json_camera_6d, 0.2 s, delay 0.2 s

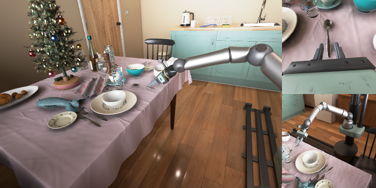R 66 -66 1007, -68 41 60, 42 -45 79, 33. Base. Camera 455, -7 -88 -47
{"arm": {"position": [0.066, -0.066, 1.007], "rotation": [-0.600, -0.789, -0.135, 0.420, -0.454, 0.786], "gripper": 0.033}, "base": [0.000, 0.000, 0.000]}

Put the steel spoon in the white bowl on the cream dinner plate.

{"arm": {"position": [0.057, -0.051, 1.019], "rotation": [-0.595, -0.793, -0.129, 0.435, -0.453, 0.778], "gripper": 0.033}, "base": [0.000, 0.000, 0.000]}
